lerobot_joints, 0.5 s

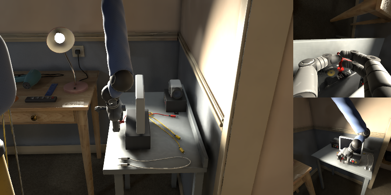R joints 108 99 127 111 71 -34 104, -108 -728 37, 31 -44 -84, 54 -65 54, 0, tips 0 -14 160, 15 3 159, -15 10 161. Torso joints 878. Base. Camera -954 124 787, 55 -70 -46, -79 -62 0
{"j1.pos": 108.4, "j2.pos": 99.1, "j3.pos": 126.6, "j4.pos": 111.4, "j5.pos": 71.3, "j6.pos": -34.5, "j7.pos": 103.6, "grip.pos": 0, "thumb_x.pos": 0.0, "thumb_y.pos": -14.5, "thumb_z.pos": 159.9, "index_x.pos": 15.2, "index_y.pos": 3.3, "index_z.pos": 159.3, "middle_x.pos": -15.2, "middle_y.pos": 10.0, "middle_z.pos": 160.7, "t1.pos": 878.5, "forward.pos": 0.0, "left.pos": 0.0, "turn_left.pos": 0.0}

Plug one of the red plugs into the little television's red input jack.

{"j1.pos": 108.4, "j2.pos": 101.2, "j3.pos": 126.6, "j4.pos": 109.6, "j5.pos": 73.7, "j6.pos": -34.0, "j7.pos": 102.5, "grip.pos": 0, "thumb_x.pos": 0.0, "thumb_y.pos": -2.6, "thumb_z.pos": 152.7, "index_x.pos": 15.2, "index_y.pos": -3.3, "index_z.pos": 154.7, "middle_x.pos": -15.2, "middle_y.pos": -0.2, "middle_z.pos": 155.5, "t1.pos": 878.7, "forward.pos": 0.1, "left.pos": 0.0, "turn_left.pos": 0.0}
